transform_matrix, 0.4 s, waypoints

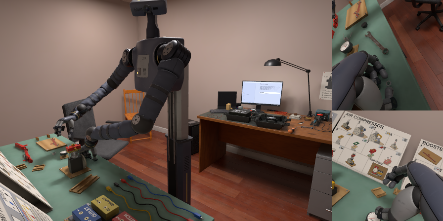R 498 -281 983, 29 51 -81, 83 29 47, 46, tips 15 16 124, 24 77 126, 7 77 126, -10 40 66, -21 39 60. L 391 -143 846, -11 -3 -99, -30 95 0, 9, tips 17 -30 106, 18 -64 108, 6 -43 74, -10 -40 66, -22 -40 60. Base. Camera 637 978 1383, -54 -81 -23, -83 56 -2
right matrix: -0.476 0.831 0.286 0.498 0.810 0.289 0.510 -0.281 0.341 0.475 -0.811 0.983; gripper: 0.046; thumb: 0.015 0.016 0.124; index: 0.024 0.077 0.126; middle: 0.007 0.077 0.126; ring: -0.010 0.040 0.066; little: -0.021 0.039 0.060
left matrix: -0.948 -0.298 -0.114 0.391 -0.296 0.955 -0.033 -0.143 0.118 0.002 -0.993 0.846; gripper: 0.009; thumb: 0.017 -0.030 0.106; index: 0.018 -0.064 0.108; middle: 0.006 -0.043 0.074; ring: -0.010 -0.040 0.066; little: -0.022 -0.040 0.060
base: 0.000 0.000 0.000

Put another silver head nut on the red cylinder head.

right matrix: -0.477 0.831 0.286 0.498 0.810 0.289 0.510 -0.280 0.341 0.475 -0.811 0.983; middle: 0.007 0.078 0.125
left matrix: -0.948 -0.298 -0.114 0.391 -0.296 0.955 -0.034 -0.143 0.118 0.002 -0.993 0.846; gripper: 0.001; thumb: 0.017 -0.035 0.106; index: 0.018 -0.059 0.108; middle: 0.006 -0.043 0.075; little: -0.021 -0.040 0.060
